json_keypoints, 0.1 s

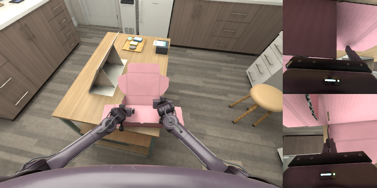R 570 -112 868, 73 -2 -68, 2 100 0, 2. L 522 124 818, 61 -1 -79, 1 100 0, 110. Base. Camera 120 1 1563, 58 2 -81, 3 -100 0
{"right": {"points": [482.5, -110.4, 950.0, 569.7, -123.3, 867.9, 570.1, -101.2, 867.8]}, "left": {"points": [449.4, 124.9, 913.7, 522.9, 189.2, 818.3, 521.8, 59.2, 818.4]}, "base": [0.0, 0.0, 0.000]}

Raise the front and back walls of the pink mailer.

{"right": {"points": [462.5, -111.2, 930.1, 556.7, -122.8, 856.0, 557.1, -102.8, 856.0]}, "left": {"points": [446.5, 126.2, 900.1, 521.4, 190.3, 805.7, 519.5, 60.3, 805.4]}}
